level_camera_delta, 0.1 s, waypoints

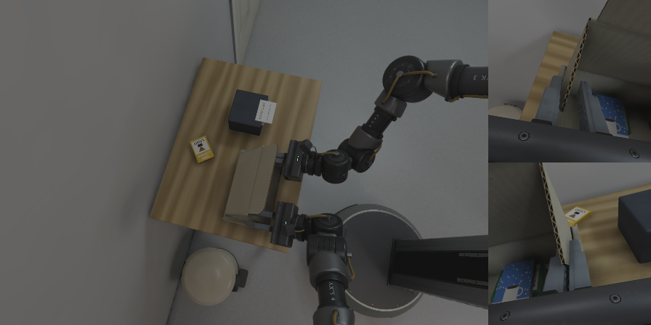R 40 852 271, -93 28 24, 25 1 97, 2. L 1 833 85, -90 38 20, 22 -1 98, 20. Base. Camera 953, -2 96 28, 100 2 0

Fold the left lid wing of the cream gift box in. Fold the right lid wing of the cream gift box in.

R500500500500500499503 L524483492500500499500 B500500500
